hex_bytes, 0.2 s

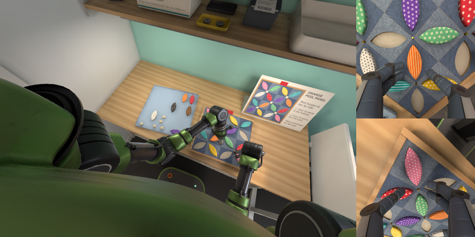R 387 815 182, -7 99 7, -95 -4 -30, 43, tips 0 -30 145, 12 30 147, -12 29 146. L 254 816 290, 11 99 8, 25 5 -97, 44, tips 0 31 145, 12 -30 147, -12 -30 147. Base. Camera 882, 0 89 46, 100 0 0

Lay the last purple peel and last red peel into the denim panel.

53F7F479A70D524AB1A6980080080080080080080080080078D8B77298AF9BEB32A648008008008008008008007F2800800800800
